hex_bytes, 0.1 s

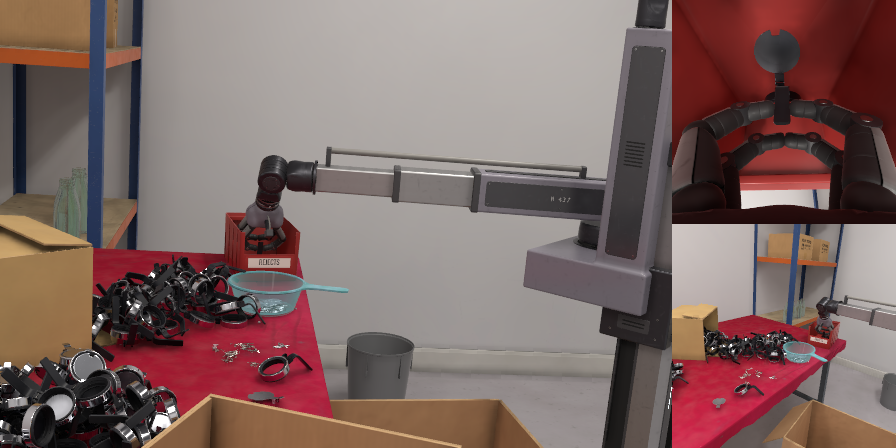R -163 548 2278, -15 85 51, -96 0 -27, 11, tips 18 -15 131, 18 12 131, -18 7 130, -18 -6 130. Camera 606, 1 20 98, 100 -7 0

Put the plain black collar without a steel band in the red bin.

800800800800800800E3F800800800800800800800800800800800800
